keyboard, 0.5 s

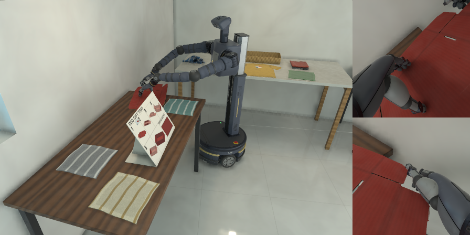R -296 937 2219, -3 94 -34, -100 1 9, 0, tips 64 96 80, 24 81 105, 5 84 111, -13 78 106, -31 69 91. L -266 905 1953, -6 100 2, 95 6 -32, 96, tips 15 10 123, 21 -106 124, 4 -106 125, -13 -107 121, -28 -104 102. Base. Camera 1703, -1 50 87, 100 1 0

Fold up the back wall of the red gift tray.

R> f10 w1
